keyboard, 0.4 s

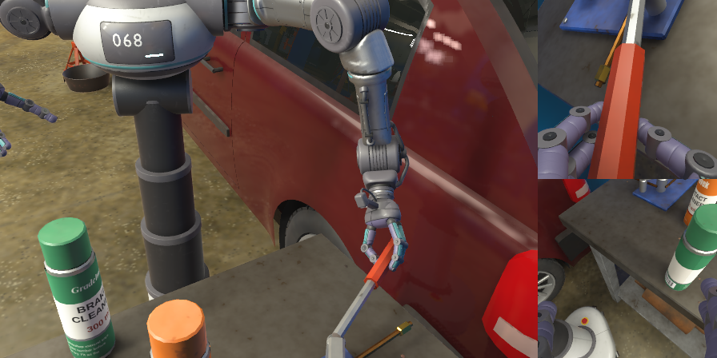R -330 307 614, 72 66 -22, -27 -3 -96, 83, tips 0 -50 96, 8 49 97, -8 49 97. L 169 495 556, -3 62 -79, -70 55 45, 10, tips 0 8 95, 8 -17 99, -8 -8 97. Camera 1448, 0 53 85, 100 0 0

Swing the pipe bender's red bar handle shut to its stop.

R> a1 L> a55 w13 k1 q14 j7 x10 thumb 0 -6 -4 index 0 -1 1 middle 0 2 -1
